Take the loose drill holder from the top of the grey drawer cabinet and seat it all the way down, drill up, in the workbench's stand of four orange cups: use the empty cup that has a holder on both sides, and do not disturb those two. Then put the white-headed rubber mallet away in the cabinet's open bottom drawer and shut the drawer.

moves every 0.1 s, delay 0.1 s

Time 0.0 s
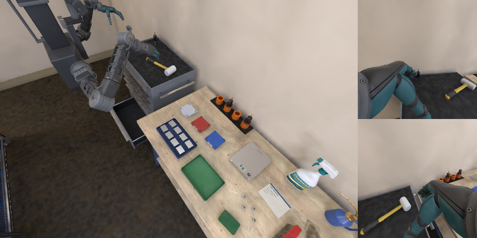C555 R457652486493580559600508500096t515488623i521606624m504606625r487607622e405662387 L376658608549576457424513437096t515512623i521394624m504394625r487393622e282699630

hold
Lm500502500
Li498500500m500519499r500511501
Li496500500m500544485r500542494
Li495500500m502555462r502563467
Lm502540457r503550448
Li498500500m502517469r502523456
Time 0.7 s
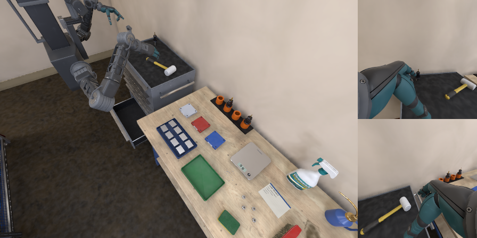C555 R458652486493580559600508500096t515488623i521606624m504606625r487607622e405662387 L376658608549576457424513437073t515512623i516395624m505453591r489457590e282699630

hold
Lm500501494r500500492
Lt500499500i500501500m500500496r500499496
L505503502499497500500t500488501i500511501
L513507506499493499500t500486501i500513501
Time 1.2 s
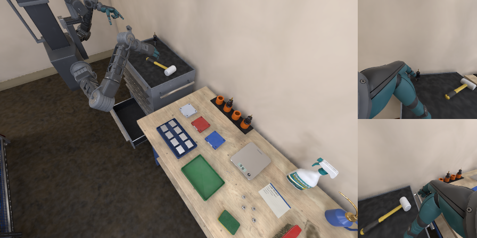C555 R458652486493580559600508500096t515488623i521606624m504606625r487607622e405662387 L376658608549576458424513437070t515511623i515396624m506456575r490460566e282699630

L522511511498489498500t500485501i500515501
L529514514497486498500t500487500i500512500
L533516516496483498500t500493500i500508500m500500499
L534517517496482498500t501481499i501519499m500500497r500500497
L534518517496482497500t500492500i500508500m500500499r500500499
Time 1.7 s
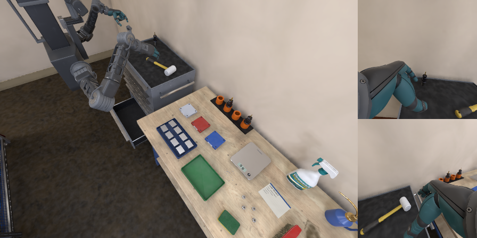C555 R458652486493580559600508500096t515488623i521606624m504606625r487607622e405661387 L390664615560573466441511420039t515491624i516417625m506456574r490460566e286700629

L534517517496482497500t499501500i499497500m500500501r500500501
L535517516496482498500t499508500
L535517516496482498500
L535518516497482497500
L535518517497482497500
